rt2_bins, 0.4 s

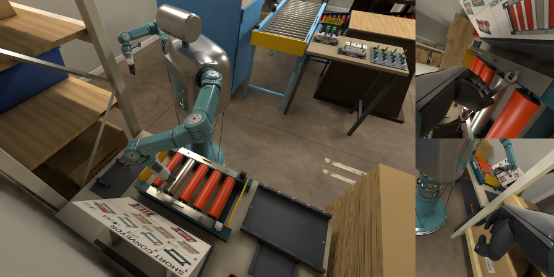R 287 -380 196, 0 0 -100, 31 95 0, 9, tips 17 30 106, 18 64 107, 7 44 75. L 418 431 115, -31 -13 -94, 36 -93 1, 9, tips 15 -34 124, 22 -58 126, 5 -59 125. Base. Camera 518 920 941, -35 -55 -76, -85 53 1

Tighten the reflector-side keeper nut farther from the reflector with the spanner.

0 128 128 128 128 128 128 232 128 128 128 128 128 128 128 128 128 127 134 128 128 128 120 255 128 128 128 128 128 128 128 128 128 128 128 128
